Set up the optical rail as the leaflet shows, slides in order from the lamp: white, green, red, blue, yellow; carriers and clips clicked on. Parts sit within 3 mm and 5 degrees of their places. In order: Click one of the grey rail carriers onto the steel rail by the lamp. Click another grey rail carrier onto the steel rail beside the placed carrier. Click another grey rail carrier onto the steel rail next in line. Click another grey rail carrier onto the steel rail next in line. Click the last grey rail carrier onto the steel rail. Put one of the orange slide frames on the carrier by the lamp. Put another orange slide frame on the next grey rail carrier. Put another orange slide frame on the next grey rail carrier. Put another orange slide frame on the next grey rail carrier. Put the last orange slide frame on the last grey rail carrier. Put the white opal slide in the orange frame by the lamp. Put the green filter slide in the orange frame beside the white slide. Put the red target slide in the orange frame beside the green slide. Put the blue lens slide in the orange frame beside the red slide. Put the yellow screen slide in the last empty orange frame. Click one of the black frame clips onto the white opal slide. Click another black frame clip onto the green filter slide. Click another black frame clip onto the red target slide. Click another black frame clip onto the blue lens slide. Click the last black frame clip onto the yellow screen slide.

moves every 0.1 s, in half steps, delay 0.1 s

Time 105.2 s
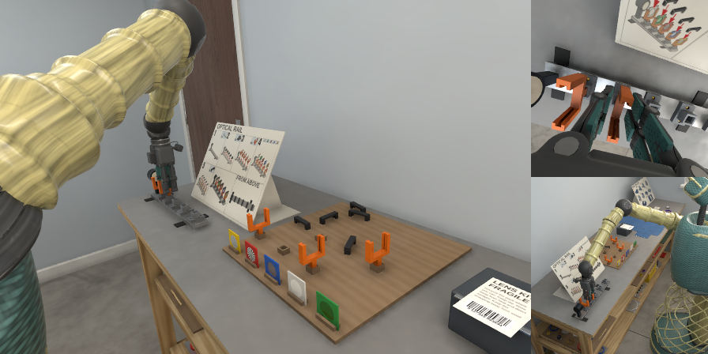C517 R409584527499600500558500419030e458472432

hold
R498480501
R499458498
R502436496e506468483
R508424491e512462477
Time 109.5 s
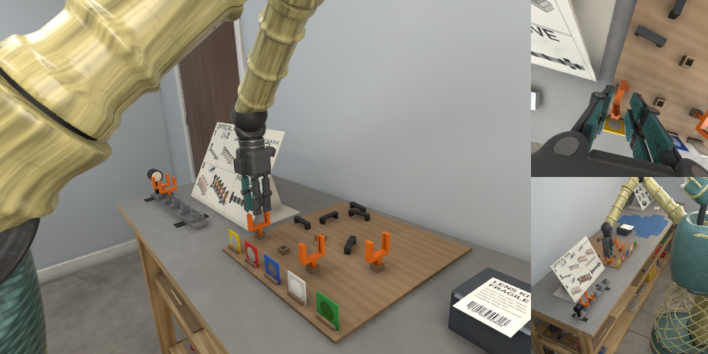C517 R490580450500600500556500417030e521448362

R499542498502502499500e501516522
R499530498502502499500
R497518499
R500508500
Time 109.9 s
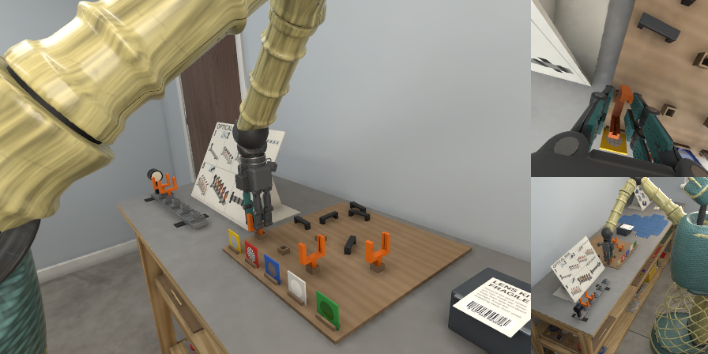C517 R490588449500600500555500417030e521451366

R500502500
hold
R498498501500500500470
hold
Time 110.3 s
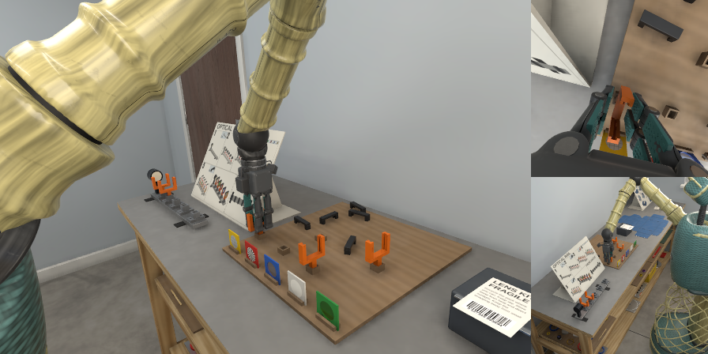C517 R490589449500600500555500417029e521451366

hold
hold
hold
hold
R500490500
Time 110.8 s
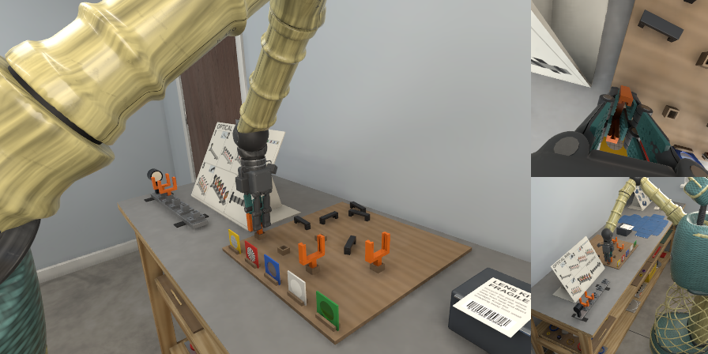C517 R490589450500600500555500417013e521451366

R500478500
R498458501
R490444503e495478475
R461446513e484476496
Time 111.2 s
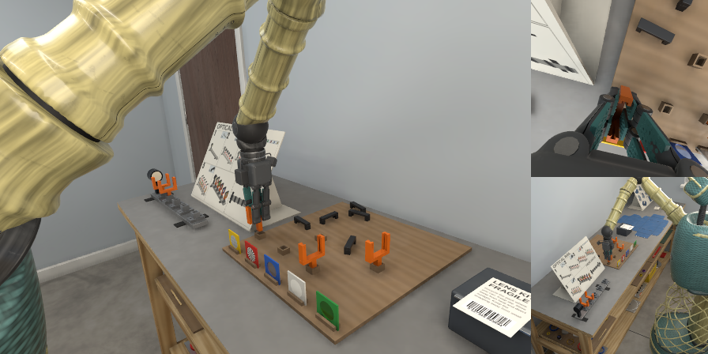C517 R489580450500600501555500417013e521447362

R430456523e466472522
R409474534e456478548
R403488539e453486559
R408496548501498502500e451494567
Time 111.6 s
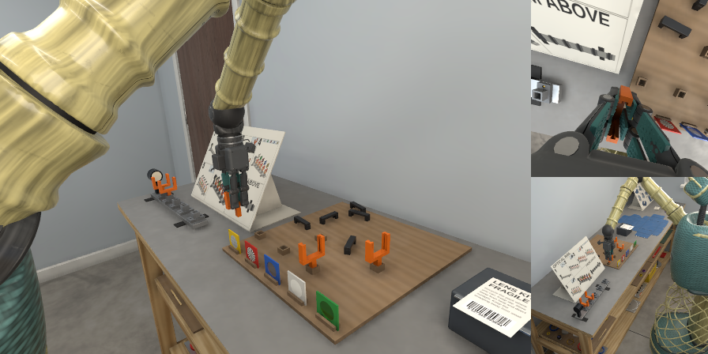C517 R471574457501600500555500417013e511442371

R413498557e452500569
R418498565e453506571
R420500573e451512572
R424500578502498503500e453518571
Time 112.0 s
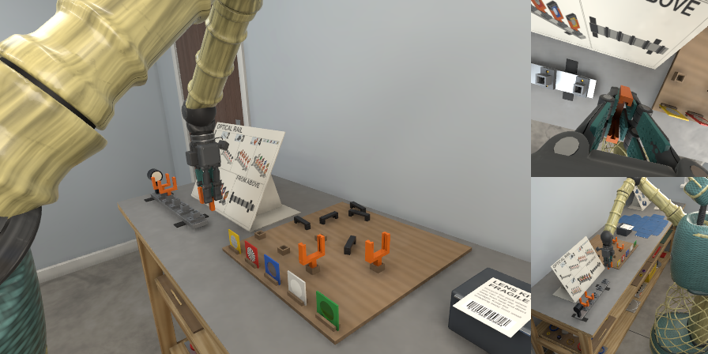C517 R453573471500600500556500417013e500443387

R430498579e453520566
R432498582e453524566
R433500584503500501500e450528565
R434500586e449530564
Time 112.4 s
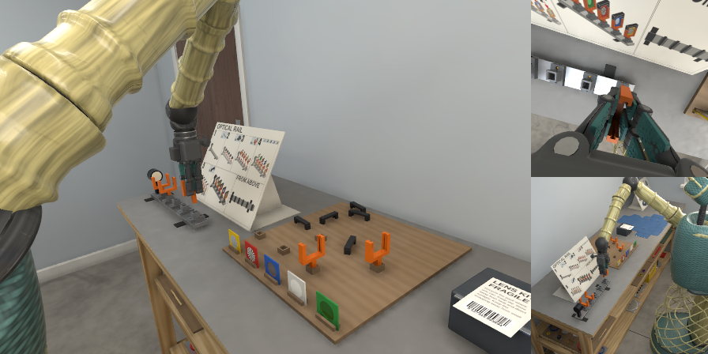C517 R437573489499600501557501418013e489448402

R436500585503498501500e448532562
R440500580e449532556
R443504574e451534551
R452506562503498501500
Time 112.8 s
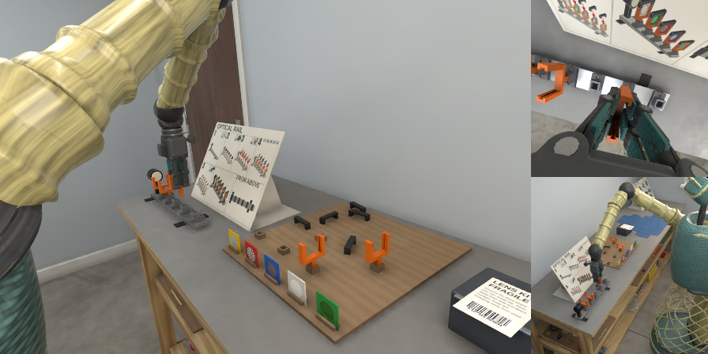C517 R424574506498600501557502418013e477456416

R463508549
R477508529
R490508515503500501500
R499506505
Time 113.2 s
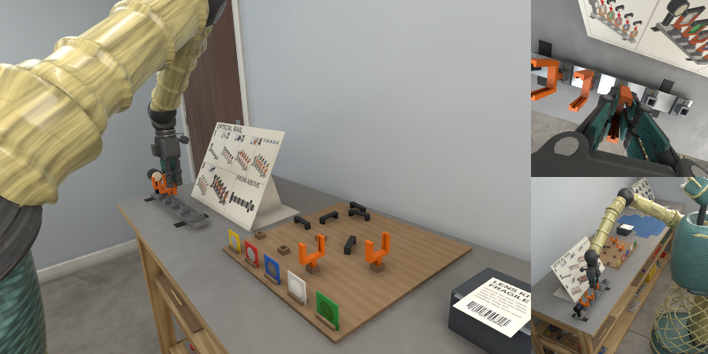C517 R418575514498600502558503419013e471460421

R501504502
hold
hold
hold
hold
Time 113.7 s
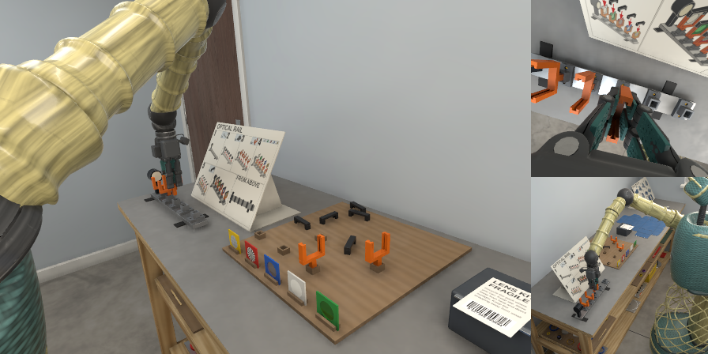C517 R418576514498600503558503419013e471460421

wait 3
R501498497
hold
R500500500
hold
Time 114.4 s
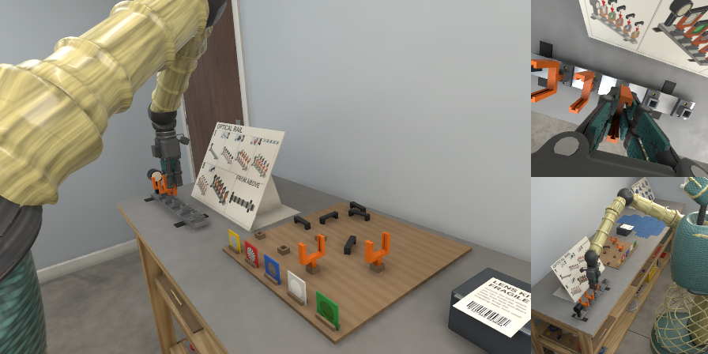C517 R418576514498600503558503419013e471460421

hold
hold
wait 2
R500508500
R500518500
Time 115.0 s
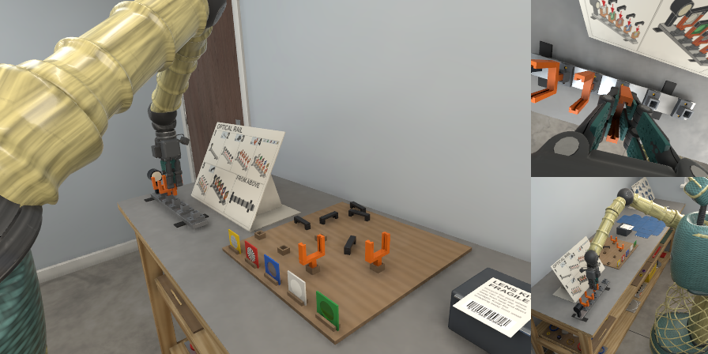C517 R418577514498600503558503419013e471461421

R499520498
R499518498e501512506
R499516498e501512506
R500518500e499512507
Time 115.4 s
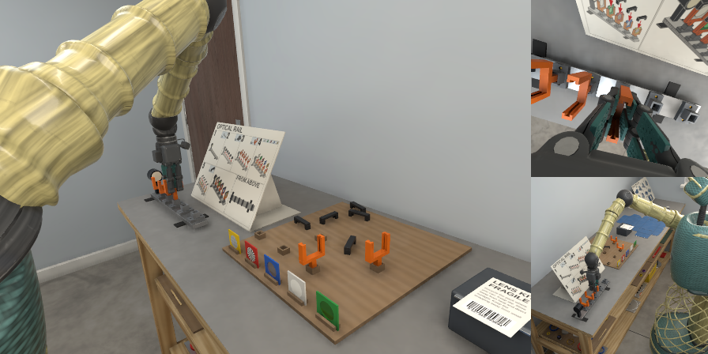C517 R418581514498600503558503419013e471463422

R500518500e499510507
R500516500e499508505
R500508500e498504504
Re499502503
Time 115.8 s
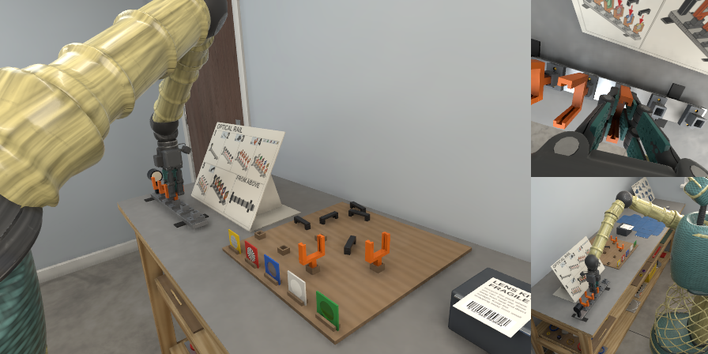C517 R418584514498600502558503419013e471464423

hold
hold
R499500498499500498516
hold
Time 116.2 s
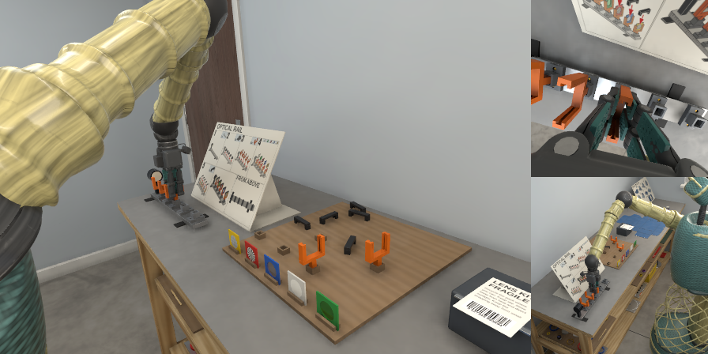C517 R418584514498600502558503419015e471464424

R500498500500500500500
hold
hold
hold
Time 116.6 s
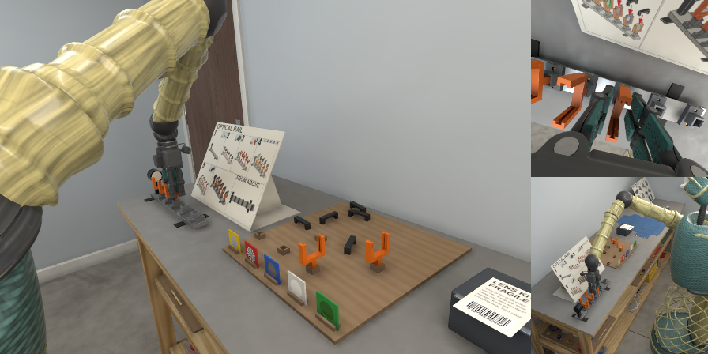C517 R418584514498600502558503419030e471464423

R498500501
hold
hold
R500480500
R499460498
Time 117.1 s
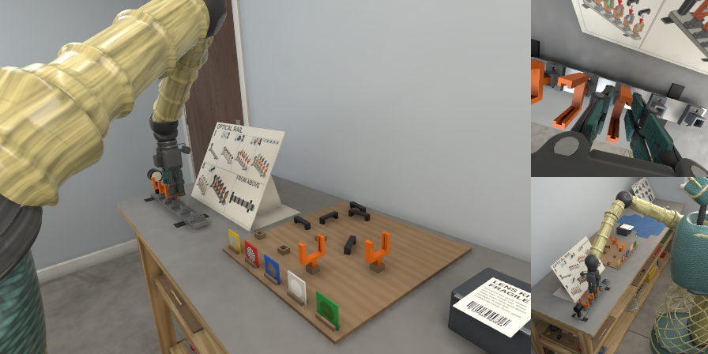C517 R418584514498600502558503419030e471463423

R501438497e509472479
R507424492500500500506e515466471
R526422474e528454456
R547428453e542446444
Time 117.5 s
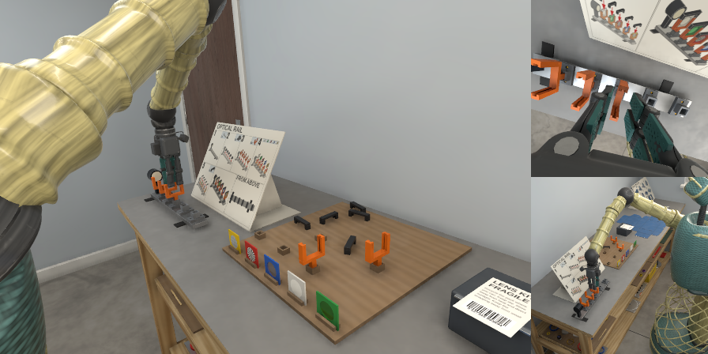C517 R419569512498600503558503419035e474455416

R560450436e553452435
R569472426498502501500e560462431
R573490422e563470432
R575498421e561476433
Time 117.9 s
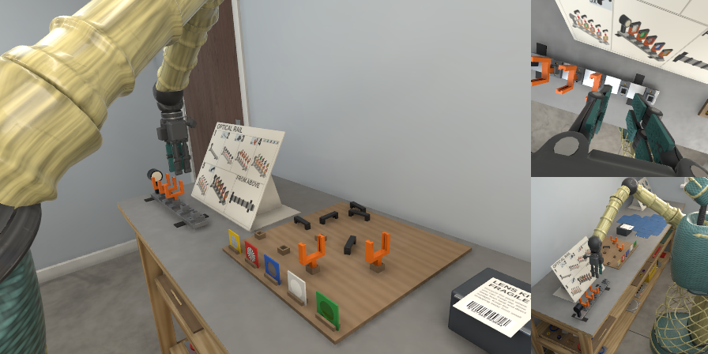C517 R433560498498600503557504418036e487445401

R574506419497500499500e559482434
R573510422e556486433
R574508423e554486433
R575508421497502499500e554490430
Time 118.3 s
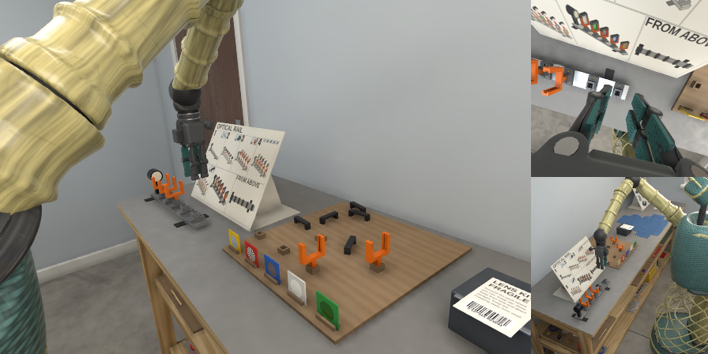C517 R449561480498600502557503418036e500442386

R572508420e551492427
R572510420e550494426
R573508422e549498424
R572508424e546500423
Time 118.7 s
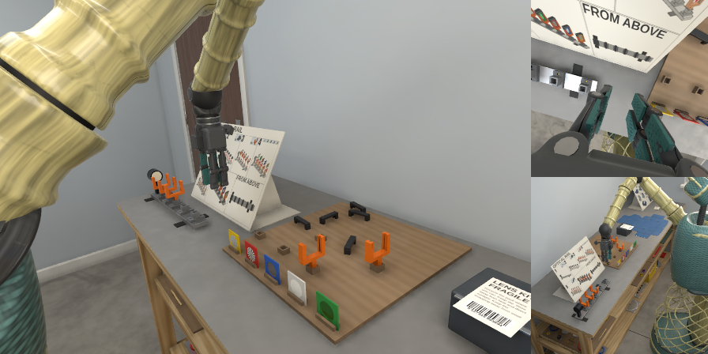C517 R466563463498600502557503418036e512440368

R574508423499502498500e544504420
R573508422e542506416
R573508422e540510413
R573508422496500498500e538512414
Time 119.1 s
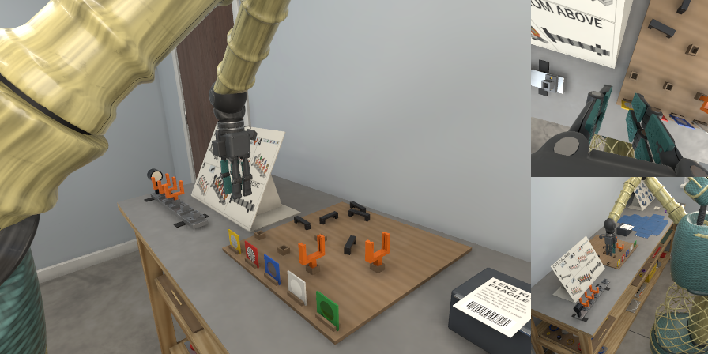C517 R482565445498600502556503417036e522442349

R573508422e536514410
R574508423e533518408
R573510422e531522404
R573510422499502498500e528524404
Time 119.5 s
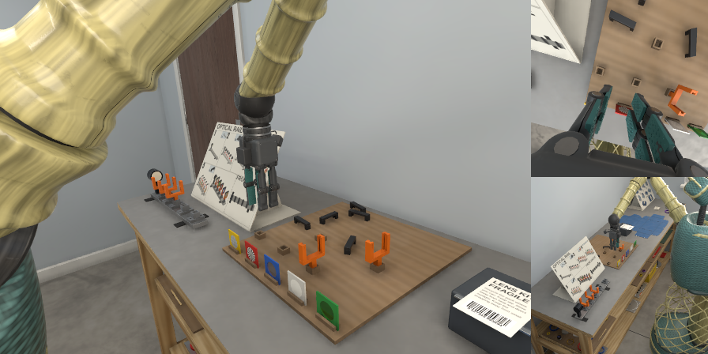C517 R498567428499600501556502417036e530446327

R572510424e524528406
R568512429e520530410
R558514440e514528428
R545512454e508522449
